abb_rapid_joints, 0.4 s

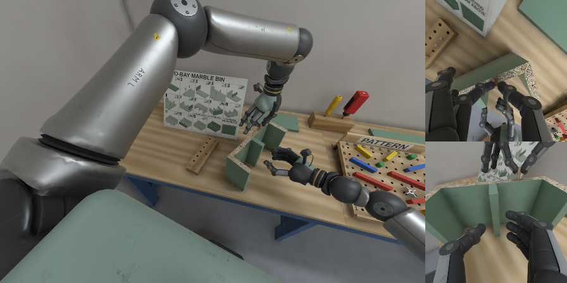R joints 38 54 -60 113 -24 5 143, 530 -34 117, 34 87 -35, 93 -36 1, 36, tips 0 -28 145, 23 26 147, 0 26 147, -23 26 147. L joints 114 3 -123 67 -70 34 -75, 628 52 191, -1 0 -100, 67 -74 -1, 3, tips 0 11 145, 23 -78 145, 0 -9 147, -23 -78 145. Torso joints 714. Base. Camera 125 31 636, 57 28 -77, 43 -90 0
T_ROB_R: MoveAbsJ [38.4,54.5,-60.4,112.7,-23.9,4.8,143.3], vmax, fine, tool0;
T_ROB_R: g_MoveTo 36.3;
T_ROB_R: Set_thumb [0.0,-28.1,145.0];
T_ROB_R: Set_index [23.0,25.6,146.5];
T_ROB_R: Set_middle [0.0,25.9,146.9];
T_ROB_R: Set_ring [-23.0,26.3,146.5];
T_ROB_L: MoveAbsJ [113.6,3.5,-122.9,67.0,-70.4,33.9,-75.4], vmax, fine, tool0;
T_ROB_L: g_MoveTo 3.0;
T_ROB_L: Set_thumb [0.0,11.3,145.0];
T_ROB_L: Set_index [23.0,-77.9,145.3];
T_ROB_L: Set_middle [0.0,-9.3,146.7];
T_ROB_L: Set_ring [-23.0,-78.4,145.1];
Set_torso [714.1];
Set_base [0.0,0.0,0.0];

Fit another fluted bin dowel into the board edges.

T_ROB_R: g_MoveTo 36.1;
T_ROB_R: Set_index [23.0,24.9,146.4];
T_ROB_R: Set_middle [0.0,26.6,147.0];
T_ROB_R: Set_ring [-23.0,26.7,146.4];
T_ROB_L: MoveAbsJ [113.1,3.5,-123.0,66.9,-70.1,33.6,-75.3], vmax, fine, tool0;
T_ROB_L: g_MoveTo 0.0;
T_ROB_L: Set_thumb [0.0,3.7,142.2];
T_ROB_L: Set_index [23.0,-78.4,144.9];
T_ROB_L: Set_middle [0.0,1.6,142.7];
T_ROB_L: Set_ring [-23.0,-78.0,145.3];
Set_base [0.1,-0.1,0.0];
